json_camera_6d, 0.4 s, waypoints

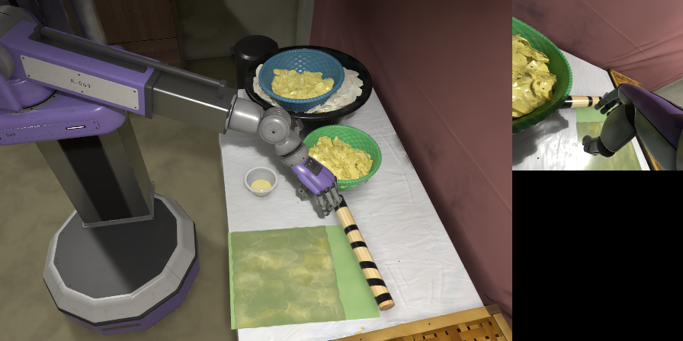R 154 70 1014, 4 71 70, 86 33 -38, 53, tips 15 14 122, 21 82 123, 4 82 123, -13 82 120, -28 84 106. Camera 920, -2 -65 -76
{"arm": {"position": [0.154, 0.070, 1.014], "rotation": [0.505, -0.620, 0.601, 0.862, 0.329, -0.385], "gripper": 0.053, "thumb": [0.015, 0.014, 0.122], "index": [0.021, 0.082, 0.123], "middle": [0.004, 0.082, 0.123], "ring": [-0.013, 0.082, 0.120], "little": [-0.028, 0.084, 0.106]}}

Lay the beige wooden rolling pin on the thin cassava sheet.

{"arm": {"position": [0.208, 0.101, 0.995], "rotation": [0.105, -0.546, 0.831, 0.986, -0.051, -0.158], "gripper": 0.055, "thumb": [0.015, 0.013, 0.122], "index": [0.021, 0.082, 0.123], "middle": [0.004, 0.082, 0.123], "ring": [-0.013, 0.083, 0.120], "little": [-0.028, 0.084, 0.106]}}
